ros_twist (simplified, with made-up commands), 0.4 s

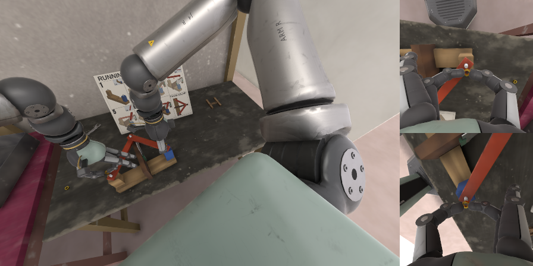R 433 -125 132, 0 -1 -100, 89 -46 0, 7, tips 0 -14 129, 23 84 143, 0 11 131, -23 77 145. L 461 92 125, -20 4 -98, 21 98 0, 7, tips 0 14 129, 23 -92 137, 0 -11 131, -23 -95 136. Base. Camera 113 -48 586, 48 -39 -79, -63 -78 0

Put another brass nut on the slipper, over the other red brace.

right_twist: {linear: {x: 0.003, y: 0.003, z: -0.008}, angular: {x: 0.00, y: 0.00, z: 0.00}}
right_gripper: {position: 0.000}
right_thumb: {thumb_x: 0.000, thumb_y: 0.000, thumb_z: 0.000}
right_index: {index_x: 0.000, index_y: 0.000, index_z: 0.000}
right_middle: {middle_x: 0.000, middle_y: 0.000, middle_z: 0.000}
right_ring: {ring_x: 0.000, ring_y: 0.000, ring_z: 0.000}
left_twist: {linear: {x: -0.015, y: -0.001, z: -0.016}, angular: {x: 0.00, y: 0.00, z: 0.00}}
left_gripper: {position: 0.000}
left_thumb: {thumb_x: 0.000, thumb_y: 0.000, thumb_z: 0.000}
left_index: {index_x: 0.000, index_y: 0.002, index_z: 0.003}
left_middle: {middle_x: 0.000, middle_y: 0.000, middle_z: 0.000}
left_ring: {ring_x: 0.000, ring_y: 0.000, ring_z: 0.000}
cmd_vel: {linear: {x: 0.000, y: 0.000}, angular: {z: 0.000}}
